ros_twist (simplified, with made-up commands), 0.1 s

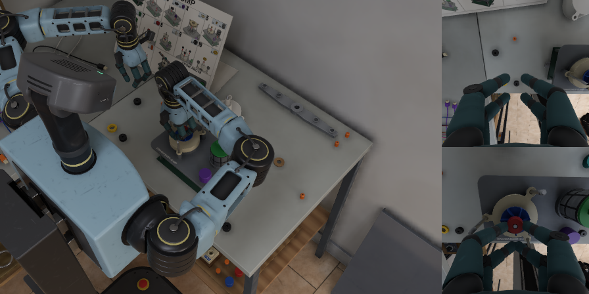R 389 101 146, 0 -1 -100, 2 -100 1, 17, tips 17 -17 129, 19 17 130, -19 5 127, -19 -5 127. L 418 311 202, 0 0 -100, 0 -100 0, 16, tips 19 16 131, 19 -16 131, -19 -16 131, -19 16 131. Base. Camera -145 -567 1230, 43 41 -81, 68 -73 0

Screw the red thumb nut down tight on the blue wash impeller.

right_twist: {linear: {x: -0.007, y: 0.003, z: 0.001}, angular: {x: 0.04, y: -0.05, z: -0.24}}
right_gripper: {position: 0.003}
right_thumb: {thumb_x: 0.000, thumb_y: 0.000, thumb_z: 0.000}
right_index: {index_x: 0.000, index_y: 0.000, index_z: 0.000}
right_middle: {middle_x: 0.000, middle_y: 0.000, middle_z: 0.000}
right_ring: {ring_x: 0.000, ring_y: 0.000, ring_z: 0.000}
left_twist: {linear: {x: 0.000, y: 0.000, z: 0.000}, angular: {x: 0.00, y: 0.00, z: 0.00}}
left_gripper: {position: 0.016}
left_thumb: {thumb_x: 0.000, thumb_y: 0.000, thumb_z: 0.000}
left_index: {index_x: 0.000, index_y: 0.000, index_z: 0.000}
left_middle: {middle_x: 0.000, middle_y: 0.000, middle_z: 0.000}
left_ring: {ring_x: 0.000, ring_y: 0.000, ring_z: 0.000}
cmd_vel: {linear: {x: 0.000, y: 0.000}, angular: {z: 0.00}}
